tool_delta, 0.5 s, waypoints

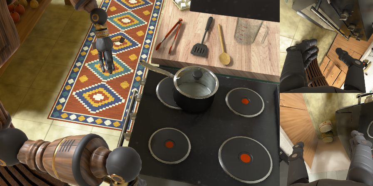R -30 862 341, 0 100 0, 34 0 94, 126, tips 0 -75 145, 23 74 147, 0 74 147, -23 74 147. L -131 1045 1046, 17 82 -55, 22 -58 -78, 51, tips 0 36 145, 23 -33 147, 0 -33 147, -23 -33 147. Camera 1977, 1 76 65, 100 -1 0

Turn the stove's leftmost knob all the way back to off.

R500500500 L528478533455532465504t500502500i500498500m500498500r500498500
